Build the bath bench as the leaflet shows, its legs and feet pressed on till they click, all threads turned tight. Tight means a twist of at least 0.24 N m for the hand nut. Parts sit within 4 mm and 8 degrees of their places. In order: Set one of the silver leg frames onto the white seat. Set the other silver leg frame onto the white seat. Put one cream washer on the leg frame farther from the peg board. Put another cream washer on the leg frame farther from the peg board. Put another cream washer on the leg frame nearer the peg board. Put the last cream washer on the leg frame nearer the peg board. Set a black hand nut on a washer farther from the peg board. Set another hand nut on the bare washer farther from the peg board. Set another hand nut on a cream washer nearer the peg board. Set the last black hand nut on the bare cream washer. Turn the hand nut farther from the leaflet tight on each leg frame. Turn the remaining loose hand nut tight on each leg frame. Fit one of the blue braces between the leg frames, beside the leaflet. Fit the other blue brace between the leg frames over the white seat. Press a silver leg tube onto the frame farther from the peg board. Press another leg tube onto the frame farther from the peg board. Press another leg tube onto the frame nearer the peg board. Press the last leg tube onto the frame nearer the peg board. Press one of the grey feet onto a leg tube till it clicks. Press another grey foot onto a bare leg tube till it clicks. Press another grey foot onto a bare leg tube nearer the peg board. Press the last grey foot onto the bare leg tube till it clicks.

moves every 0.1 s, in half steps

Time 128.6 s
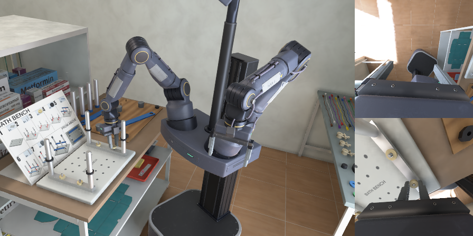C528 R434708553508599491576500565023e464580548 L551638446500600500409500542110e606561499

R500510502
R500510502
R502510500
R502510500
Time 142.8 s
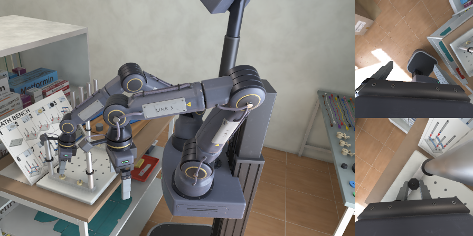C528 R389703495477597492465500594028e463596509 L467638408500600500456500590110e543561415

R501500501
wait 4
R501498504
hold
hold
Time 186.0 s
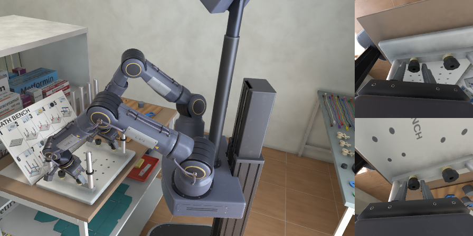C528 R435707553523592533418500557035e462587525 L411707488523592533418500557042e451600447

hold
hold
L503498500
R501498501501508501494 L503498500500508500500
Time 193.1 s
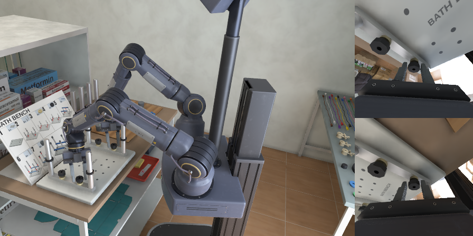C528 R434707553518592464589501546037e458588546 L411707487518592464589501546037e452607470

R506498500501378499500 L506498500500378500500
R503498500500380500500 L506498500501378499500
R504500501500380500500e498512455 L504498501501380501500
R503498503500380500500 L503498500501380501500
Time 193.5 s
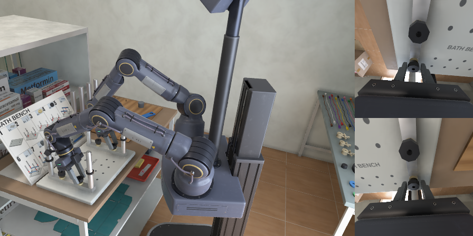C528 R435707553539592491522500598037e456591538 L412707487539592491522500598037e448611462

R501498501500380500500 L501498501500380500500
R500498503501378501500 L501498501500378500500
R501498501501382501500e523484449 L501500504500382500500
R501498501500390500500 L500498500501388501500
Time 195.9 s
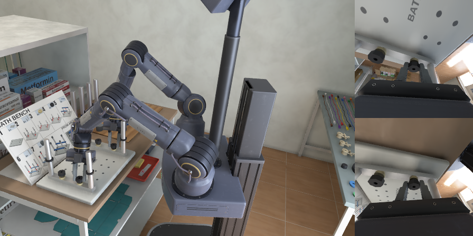C528 R434707552497592460600500493031e461584549 L411707486497591460600501494029e455601470

hold
hold
R501498499500500500500
hold
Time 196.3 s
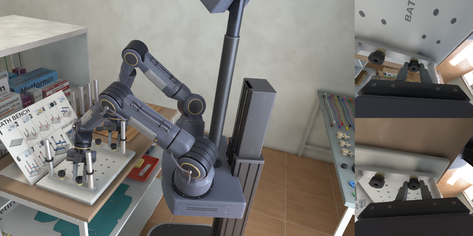C528 R434707552496592460600500491031e461584549 L411707486496591460600500492029e455601470

hold
hold
R503498500500496500510 L501498501500496500510
R503498500500484500506 L501498501500486500508
R503498500500446500500 L503498500501448501500
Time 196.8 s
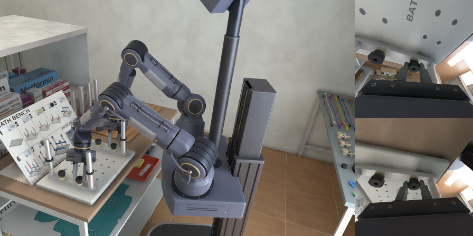C528 R434707552499592460600500499031e461584549 L411707486499591459600500498029e455601470

R503498500500406500500 L503498500501406501500
R503500500501382501500e476532470 L504500499501380501500
R506500500501380501500 L504500499500378500500
R506498500500378500500 L506500500500378500500
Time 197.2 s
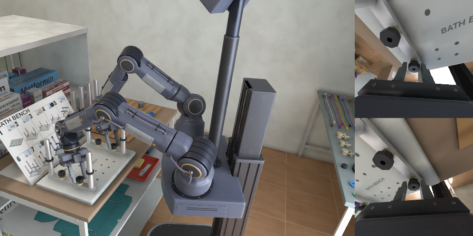C528 R435708553528592472569500572037e457589544 L411707487529592472569501572037e451610469

R503498500501380499500 L504498501501380501500
R504498501501380499500e495514449 L503498500501380501500
R503498500500380500500 L503498500501380501500
R503498503500380500500 L503500503500380500500
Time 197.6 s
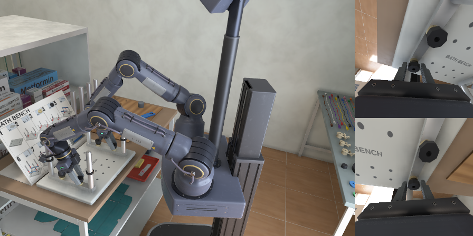C528 R435707553540592504490500600037e456591535 L412708487539592504491500600037e448610460

R500498503501380501500 L501498504500380500500
R500498503501378501500e525484451 L501498501500378500500
R500498500500388500500 L500498500501388501500
R501498501500430500500 L500498500501428501500
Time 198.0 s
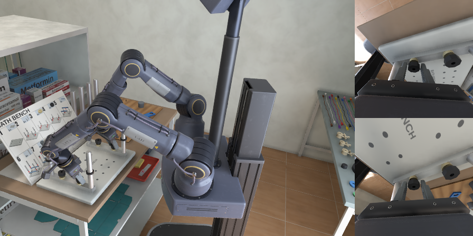C528 R435707553524592532420500561037e461588526 L411708488524592531421500561037e451601450

R500498500500472500500 L500498500500470500500
hold
hold
hold
hold
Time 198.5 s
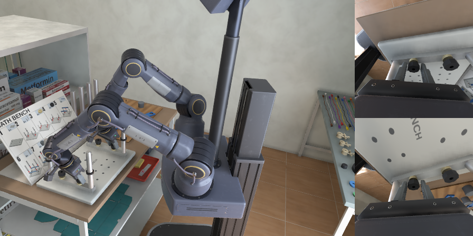C528 R435707553523592533418500557037e462587525 L411707488523592533418500557037e452600449

R503500500
hold
hold
R503498500
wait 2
R503498500500502500489 L503498500500504500489
R503500500500512500500 L503498500500514500500
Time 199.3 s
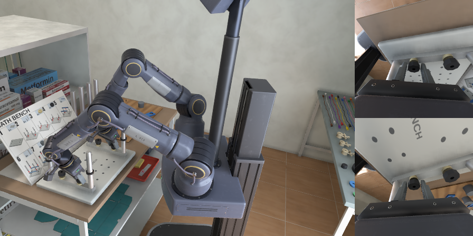C528 R435707553523592532419500558037e462587525 L411707488523592532419500559037e452600449

R503500500500552500500 L503500500500552500500
R503500500500594500500 L503500500500592500500
R501498499500618500500 L504500499500616500500
R503500497500620500500e476520538 L503500497500620500500
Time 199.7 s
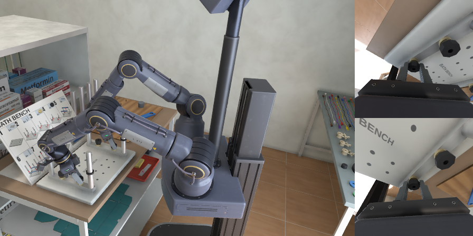C528 R435707553538592511472500596031e458590531 L412707487538592511471500596029e449607454

R503500497500620500500 L503500497500622500496
R501500499500618500494 L501500499500620500500
R501500499500622500500 L501500499500622500500
R500500497501620501500e504492541 L501500499500620500500
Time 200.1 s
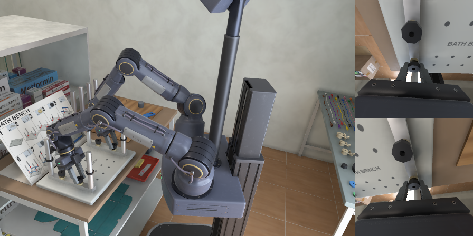C528 R435708552534592478554500584031e456591540 L411707487533592478554501584029e449612465

R500500497500622500500 L500500497500624500500
R499500499500620500500 L499500499501622499500
R499500499500620500500e518474524 L499500499499620499500
R499500499500614500500 L499498499499614499500
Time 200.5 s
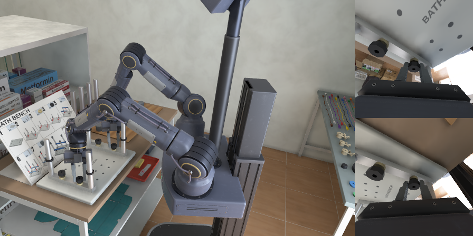C528 R435708552505592460599500514031e459587548 L411708486505592460599501515029e453605470

R500498500500574500500 L500498500501574499500
L501498501501530499500
R503498500501504499500
hold
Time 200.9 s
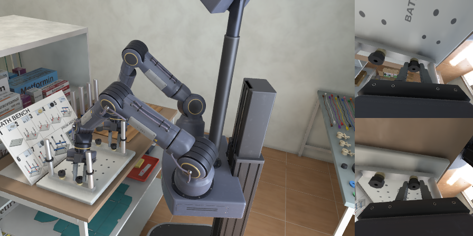C528 R434708552496592460600500491031e461584549 L411708486496592460600500492029e455601470

L503498500500500500500
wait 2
R503498500500496500510 L501498501500496500510
R503498500500486500506 L503498500500486500508
R503498500500446500500 L503498500500448500500
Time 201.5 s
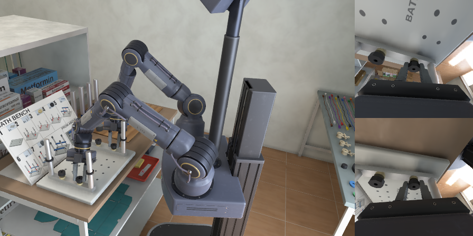C528 R434708552498592460600500495031e461584549 L411708486498592460600500495029e455601471

R504498499500406500500 L504498499500406500500
R504500499500386500500e476532467 L503498500501384501500
R504500499501380501500 L504500499501378501500
R503498500503380500500 L504500499500380500500
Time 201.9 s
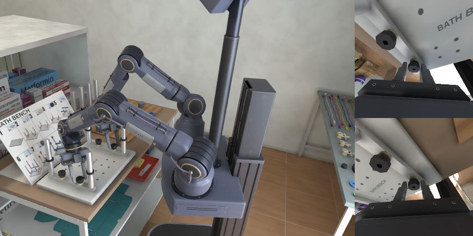C528 R435708553525592469576501565037e457590544 L411708487525592470576501565037e451609469

R503498500501380499500 L506500500500382500500
R504498501501380499500e495512452 L504500501500380500500
R503498503500380500500 L501498501501378501500
R501498501500378500500 L501498501501378501500
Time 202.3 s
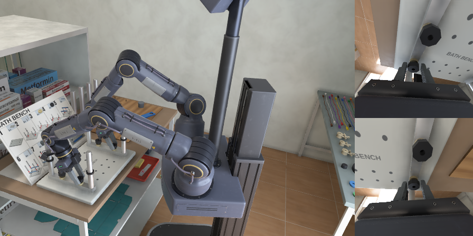C528 R435707553540592500501500600037e456591535 L412708487540592499501500600037e448611460

R501500501500378500500 L501498501501378501500
R501498501500380500500e525484451 L500498503500380500500
R500498503500388500500 L500498503500386500500
R500498503501428501500 L500498500500428500500
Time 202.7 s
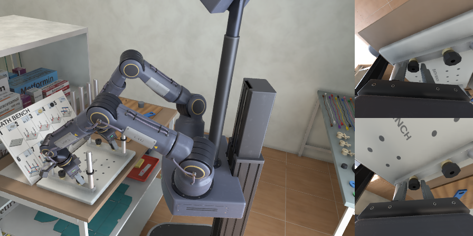C528 R435708553527592529426500567037e461588526 L411708488527592529426500567037e451602450

L501498499500470500500
R500500500500496500500
hold
R503498500
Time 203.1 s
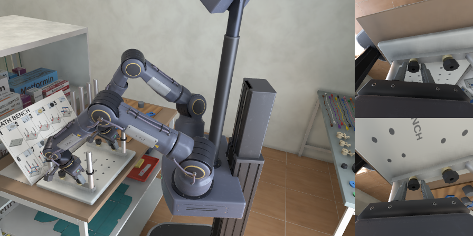C528 R435708553523592533417500556037e462587525 L411708488523592532418500557037e452600449

R503498500500502500489 L503498500501502501489
R503498500500504500500 L503498500501504501500
R503498500500514500500 L503498500500512500500
R503498500500552500500 L503498500500552500500
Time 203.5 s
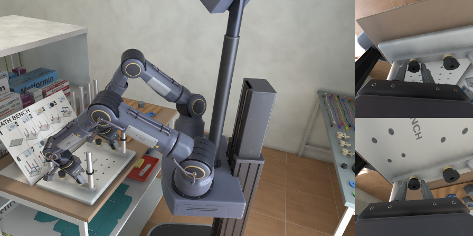C528 R435707553524592532420500560031e462587525 L411708487524592532420500560035e451600449

R503500500500594500500 L503500500500594500500
R503500500501616501500 L503500500500616500500
R503500500501622501494e476520541 L503500500500622500500
R501500499500622500500 L501500499500622500496
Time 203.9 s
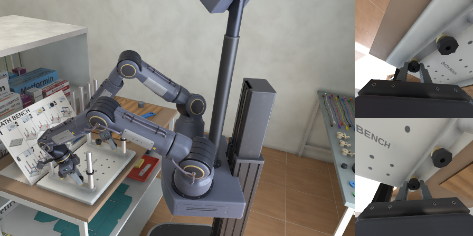C528 R435708553539592507481500598031e457591533 L412708487539592507482500598029e448609457

R501500499500622500500 L501500499500622500500
R500500497501622501500e497500545 L501500499500622500500
R500500497501624501500 L500498497500624500500
R500500497500622500500e510486535 L500498497500622500500
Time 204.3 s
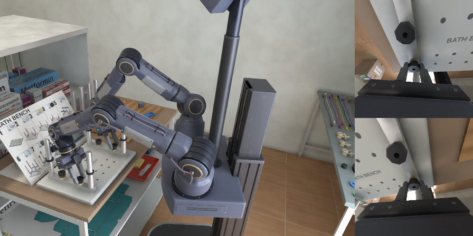C528 R435708552531592475562500578031e456590542 L411708487531592475562500578029e450611467

R499500499500622500500 L499498499500624500500
R499500499500618500500 L499498499500620500500
R499500499500612500500 L499498499500612500500
R500500500501572499500e513484507 L500498500500572500500
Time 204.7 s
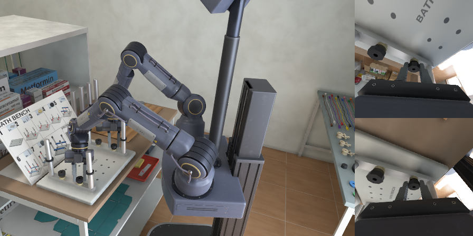C528 R435708552501592460600500504031e461585549 L411708486501592460600500504029e455602470

R500500500501528499500 L500498500499528499500
hold
L500498500500500500500
hold
hold
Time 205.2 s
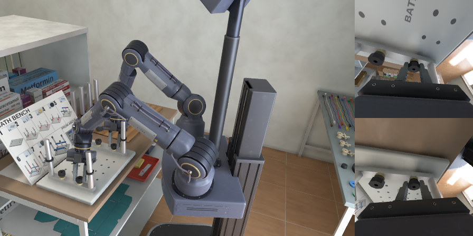C528 R434708552496592460600500491031e461584549 L411708486497592460600500491029e455601471

R501498499500500500500
hold
hold
hold
R501498499500494500510 L500498500500496500510
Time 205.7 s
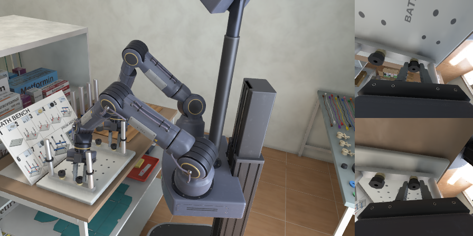C528 R434708552496592460600500491031e461584549 L411708486497592460600500491029e455601471

R501500499500484500506 L501498499500486500508
R501500499500446500500 L503498500501446501500
R501500499501406501500 L503498500501406501500
R504500499500384500500e476530470 L504500499500384500500
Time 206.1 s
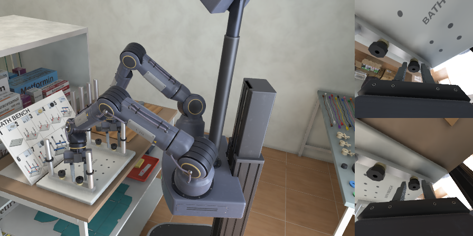C528 R434708552514592463593501536037e459587548 L411708487514592463593500536037e453605471

R506498500500376500500 L506500500500378500500
R507498501501376499500 L506500500500378500500
R504498501500380500500 L506498500500380500500
R504498501500378500500e496512450 L503498500501378501500
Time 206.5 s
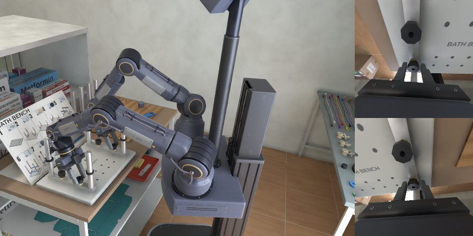C528 R435708553536592483543500590037e456591541 L411708487536592482543500590037e449612466

R501498501501378501500 L503498503501378501500
R501498501503378500500 L501498501500376500500
R501498501501382499500 L501498501500380500500
R500498503500382500500 L501498501500380500500
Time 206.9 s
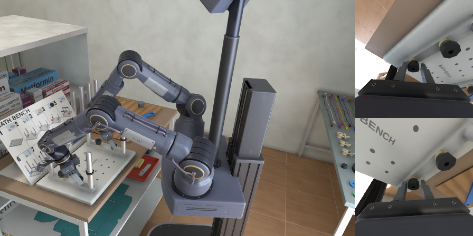C528 R435708553534592521448500586037e458590530 L411708488534592520449500586037e449607455

R500498503500390500500e526480461 L501498501501390501500
R501498501500430500500 L500498500501428501500
R501498499500474500500
hold
